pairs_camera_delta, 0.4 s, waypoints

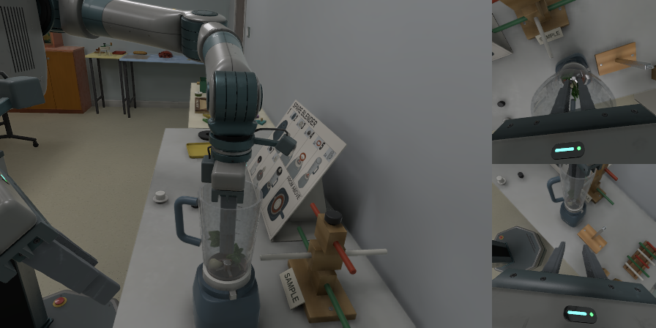R -173 127 363, 29 65 70, 73 33 -60, 44. L -33 137 572, -6 91 41, -2 41 -91, 19. Base. Camera 550, 6 -91 -42

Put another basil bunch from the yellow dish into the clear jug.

R: position x=+0 y=+0 z=+0 | L: position x=+1 y=+0 z=+1 grip=+14 | base forward=+0 left=+0 turn_left=+0.0
